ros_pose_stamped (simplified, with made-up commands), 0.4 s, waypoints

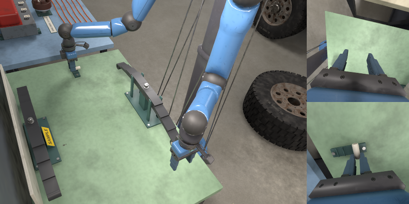R 508 -386 890, 0 0 -100, 1 100 0, 16. L 351 411 992, 0 1 -100, 100 0 0, 58. Base. Camera 747 730 1775, -41 -57 -71, -86 50 10
right_pose: {position: {x: 0.5082, y: -0.3857, z: 0.8902}, orientation: {x: -0.005, y: -1.000, z: 0.002, w: 0.001}}
right_gripper: {position: 0.0162}
left_pose: {position: {x: 0.3505, y: 0.4105, z: 0.9924}, orientation: {x: -0.707, y: -0.708, z: -0.001, w: 0.004}}
left_gripper: {position: 0.0579}
base: {forward: 0.0000, left: 0.0000, turn_left: 0.000}

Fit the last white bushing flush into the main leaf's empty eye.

right_pose: {position: {x: 0.3740, y: -0.3093, z: 0.9119}, orientation: {x: -0.005, y: -0.999, z: 0.043, w: 0.001}}
right_gripper: {position: 0.0100}
left_pose: {position: {x: 0.3500, y: 0.4108, z: 0.9924}, orientation: {x: -0.707, y: -0.708, z: -0.001, w: 0.004}}
base: {forward: 0.0001, left: 0.0000, turn_left: 0.000}
